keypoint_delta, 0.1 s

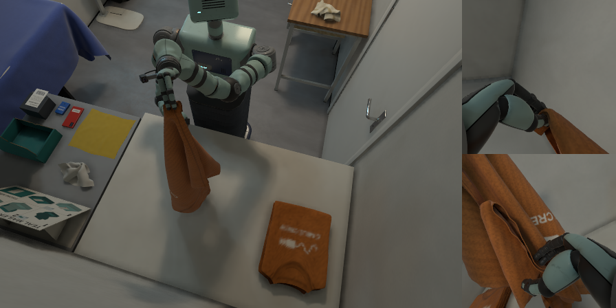R -142 1044 448, 79 19 -58, -59 0 -80, 35, tips 13 15 104, 18 63 106, 3 63 105. L -142 543 379, 24 31 -92, -8 95 30, 0, tips 11 -30 105, 18 -42 105, 4 -45 106. Base. Camera 1315, 1 91 42, 100 -1 0

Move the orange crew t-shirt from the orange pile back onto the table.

R507501504495504488483503486t500500500 L500500500500495499500504502t508456471i495530481m500517489 B500500500
